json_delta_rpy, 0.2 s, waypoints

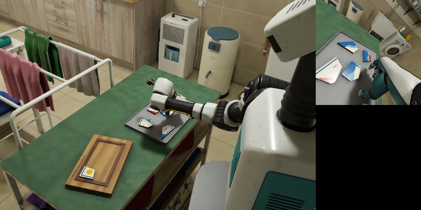R 315 -640 41, 0 1 -100, -51 -86 -1, 47, tips 15 4 124, 15 90 126, 7 43 74, -10 40 66, -21 39 60. Base. Camera 135 444 909, 19 -78 -60, -96 -27 4

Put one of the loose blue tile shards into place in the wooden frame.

{"arm": {"position": {"x": 10.5, "y": -8.4, "z": 0.2}, "rotation": {"roll": 0.1, "pitch": 0.0, "yaw": -0.5}, "thumb": {"thumb_x": 0.0, "thumb_y": 0.4, "thumb_z": -0.1}, "index": {"index_x": 0.0, "index_y": -0.1, "index_z": -0.1}, "middle": {"middle_x": 0.1, "middle_y": 0.0, "middle_z": 0.2}, "ring": {"ring_x": -0.1, "ring_y": 0.0, "ring_z": 0.1}, "little": {"little_x": -0.3, "little_y": 0.3, "little_z": -0.5}}}
